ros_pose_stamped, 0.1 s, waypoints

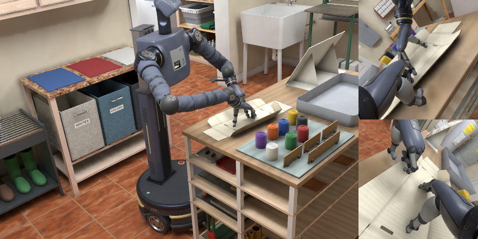R 509 -20 12, 3 2 -100, 28 96 3, 96, tips 12 -17 121, 22 104 125, 2 111 123, -13 108 121, -28 104 102. L 423 77 17, 12 -10 -99, -76 63 -16, 26, tips 16 -19 106, 16 -75 108, 6 -43 74, -10 -40 67, -22 -39 60. Base. Camera 1312 -1675 973, -53 72 -45, 83 55 -9
right_pose: {position: {x: 0.5089, y: -0.0200, z: 0.0120}, orientation: {x: 0.140, y: 0.990, z: 0.014, w: 0.013}}
right_gripper: {position: 0.0960}
right_thumb: {thumb_x: 0.0122, thumb_y: -0.0175, thumb_z: 0.1208}
right_index: {index_x: 0.0216, index_y: 0.1045, index_z: 0.1246}
right_middle: {middle_x: 0.0022, middle_y: 0.1112, middle_z: 0.1226}
right_ring: {ring_x: -0.0127, ring_y: 0.1083, ring_z: 0.1208}
right_little: {little_x: -0.0279, little_y: 0.1044, little_z: 0.1022}
left_pose: {position: {x: 0.4226, y: 0.0772, z: 0.0174}, orientation: {x: -0.425, y: 0.902, z: -0.071, w: 0.036}}
left_gripper: {position: 0.0255}
left_thumb: {thumb_x: 0.0164, thumb_y: -0.0186, thumb_z: 0.1065}
left_index: {index_x: 0.0162, index_y: -0.0750, index_z: 0.1080}
left_middle: {middle_x: 0.0062, middle_y: -0.0432, middle_z: 0.0742}
left_ring: {ring_x: -0.0100, ring_y: -0.0402, ring_z: 0.0666}
left_little: {little_x: -0.0216, little_y: -0.0394, little_z: 0.0598}
base: {forward: 0.0000, left: 0.0000, turn_left: 0.000}

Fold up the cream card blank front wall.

right_pose: {position: {x: 0.5058, y: -0.0255, z: -0.0132}, orientation: {x: 0.138, y: 0.990, z: 0.004, w: 0.001}}
right_gripper: {position: 0.0956}
right_thumb: {thumb_x: 0.0152, thumb_y: -0.0103, thumb_z: 0.1236}
right_index: {index_x: 0.0210, index_y: 0.1053, index_z: 0.1242}
right_middle: {middle_x: 0.0041, middle_y: 0.1063, middle_z: 0.1246}
right_ring: {ring_x: -0.0126, ring_y: 0.1084, ring_z: 0.1208}
right_little: {little_x: -0.0283, little_y: 0.1048, little_z: 0.1018}
left_pose: {position: {x: 0.4414, y: 0.0829, z: 0.0005}, orientation: {x: -0.447, y: 0.892, z: -0.061, w: 0.031}}
left_gripper: {position: 0.0250}
left_thumb: {thumb_x: 0.0158, thumb_y: -0.0188, thumb_z: 0.1058}
left_index: {index_x: 0.0164, index_y: -0.0746, index_z: 0.1076}
left_middle: {middle_x: 0.0064, middle_y: -0.0442, middle_z: 0.0745}
left_ring: {ring_x: -0.0099, ring_y: -0.0403, ring_z: 0.0665}
left_little: {little_x: -0.0216, little_y: -0.0390, little_z: 0.0602}
base: {forward: 0.0001, left: 0.0000, turn_left: 0.000}
